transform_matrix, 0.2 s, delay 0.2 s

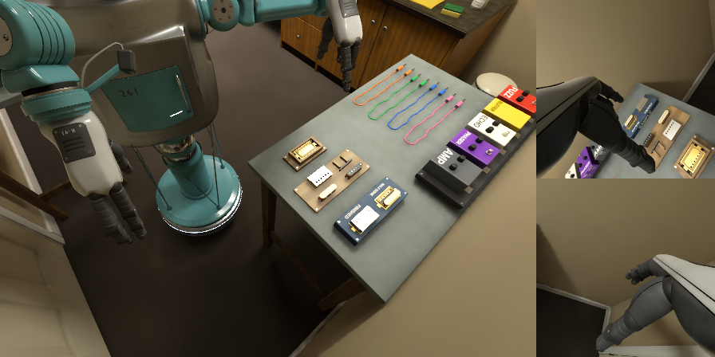R 552 -33 349, 0 0 -100, 100 0 0, 96, tips 15 -12 123, 21 106 124, 4 106 125. L 385 405 345, 0 0 -100, -100 0 0, 72, tips 15 12 123, 15 -105 124, 6 -44 77. Base. Camera 795 92 700, -49 20 -85, 37 93 1
right matrix: 0.001 1.000 0.000 0.552 1.000 -0.001 0.000 -0.033 0.000 0.000 -1.000 0.349; gripper: 0.096; thumb: 0.015 -0.012 0.123; index: 0.021 0.106 0.124; middle: 0.004 0.106 0.125
left matrix: 0.000 -1.000 0.000 0.385 -1.000 0.000 0.000 0.405 0.000 0.000 -1.000 0.345; gripper: 0.072; thumb: 0.015 0.012 0.123; index: 0.015 -0.105 0.124; middle: 0.006 -0.044 0.077
base: 0.000 0.000 0.000

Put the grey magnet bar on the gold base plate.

left matrix: -0.031 -1.000 0.000 0.386 -1.000 0.031 0.000 0.406 0.000 0.000 -1.000 0.339; gripper: 0.065; thumb: 0.015 0.008 0.125; index: 0.015 -0.095 0.126; middle: 0.006 -0.043 0.074
